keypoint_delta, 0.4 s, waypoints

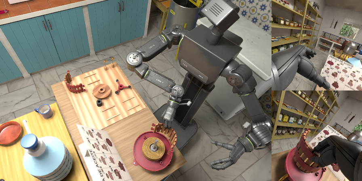R 242 937 438, 3 94 -33, -52 -27 -81, 3, tips 13 31 104, 20 47 105, 5 46 105, -9 35 47, -18 35 42. L 364 743 235, -85 49 20, 29 12 95, 81, tips 13 10 103, 18 -89 104, 3 -89 105, -11 -90 102, -24 -88 86. Base. Camera 1960, 5 81 58, 100 -6 0

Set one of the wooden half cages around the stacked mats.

R497510494498501503503504510t505537476i495479489m499479486r500501500l500500500 L500500500 B500500500
